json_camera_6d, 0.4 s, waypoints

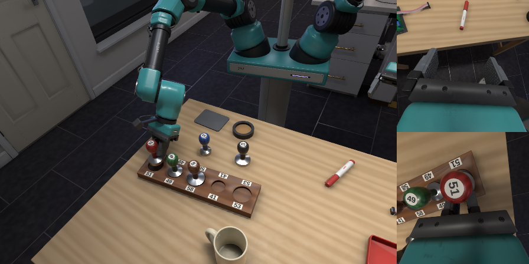R -131 60 882, -25 92 30, -78 -38 49, 17. L 597 -108 832, -50 86 5, -66 -42 63, 94. Camera 716, -9 -71 -70
{"right": {"position": [-0.131, 0.060, 0.882], "rotation": [-0.566, 0.111, -0.817, -0.784, -0.379, 0.492], "gripper": 0.017}, "left": {"position": [0.597, -0.108, 0.832], "rotation": [-0.565, -0.282, -0.776, -0.657, -0.416, 0.629], "gripper": 0.094}}

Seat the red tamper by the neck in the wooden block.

{"right": {"position": [-0.136, 0.069, 0.880], "rotation": [-0.559, 0.113, -0.821, -0.790, -0.373, 0.487], "gripper": 0.012}, "left": {"position": [0.597, -0.108, 0.832], "rotation": [-0.565, -0.282, -0.776, -0.657, -0.416, 0.629], "gripper": 0.094}}
